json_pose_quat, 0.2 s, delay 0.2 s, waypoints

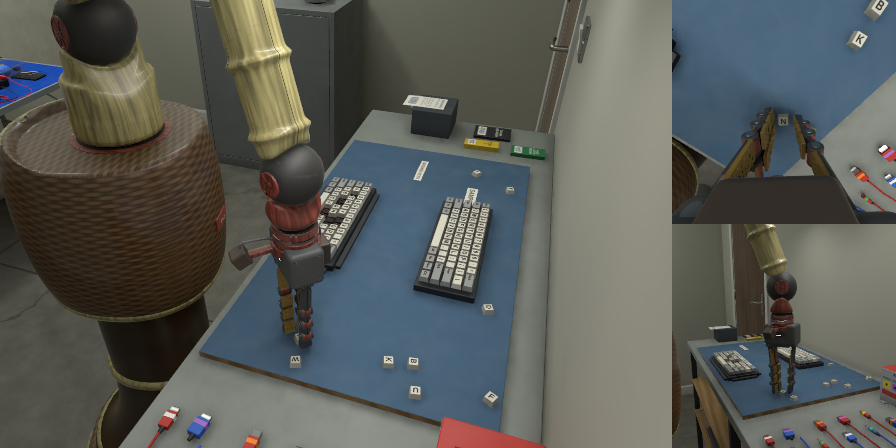R 411 -284 41, 0 0 -100, 50 -87 0, 28. Base. Camera 531 -876 657, -9 82 -57, 99 11 0
{"arm": {"position": [0.411, -0.284, 0.041], "rotation": [0.001, -0.966, -0.257, -0.001], "gripper": 0.028}, "base": [0.000, 0.000, 0.000]}

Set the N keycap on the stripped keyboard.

{"arm": {"position": [0.411, -0.283, 0.038], "rotation": [0.000, -0.966, -0.259, 0.002], "gripper": 0.010}, "base": [0.001, 0.001, 0.000]}
